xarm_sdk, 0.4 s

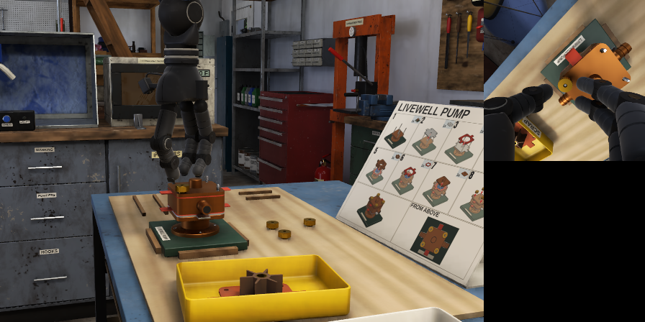R 526 -13 160, 0 0 -100, 84 54 0, 32, tips 0 -28 177, 15 26 178, -15 27 178. Base. Camera 152 -927 331, 47 87 -16, 88 -47 1
arm.set_servo_cartesian([526.1, -13.3, 159.7, 180.0, 0.1, 122.8])
arm.set_gripper_position(178)
arm.move_thumb(0.0, -27.9, 176.9)
arm.move_index(15.2, 26.2, 178.0)
arm.move_middle(-15.2, 26.7, 177.9)
base.move(0.0, 0.0, 0.0)

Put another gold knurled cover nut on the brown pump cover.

arm.set_servo_cartesian([582.7, -2.1, 173.2, 179.9, 0.3, 159.3])
arm.set_gripper_position(179)
arm.move_thumb(0.0, -28.6, 176.9)
arm.move_index(15.2, 26.7, 178.2)
arm.move_middle(-15.2, 26.8, 178.1)
